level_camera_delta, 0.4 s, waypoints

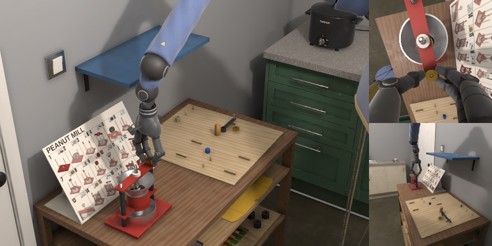R -133 1121 1668, 0 100 -1, -64 0 76, 22, tips 0 -23 176, 15 20 178, -15 22 179. Base. Camera 2129, -1 51 86, 100 1 0

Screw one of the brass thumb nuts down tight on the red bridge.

R499501499500586500482t500513495i500489496m500488495 B500500500
